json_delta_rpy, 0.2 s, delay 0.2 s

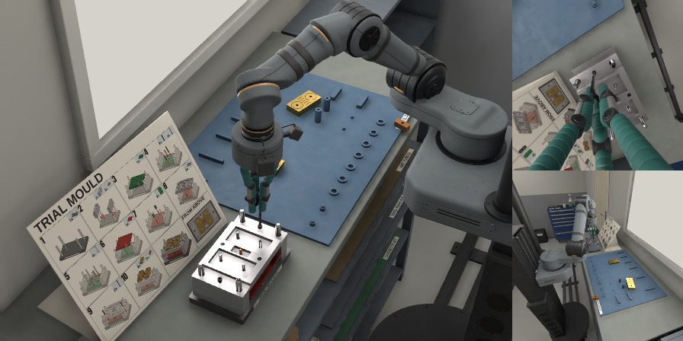R 410 355 163, 2 0 -100, -98 -19 -2, 9. Base. Camera -127 1411 1331, 34 -66 -67, -89 -45 -1

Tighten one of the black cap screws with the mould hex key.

{"arm": {"position": {"x": -5.5, "y": -4.3, "z": 0.3}, "rotation": {"roll": 0.1, "pitch": 0.1, "yaw": 25.4}, "grip": 0.00}}
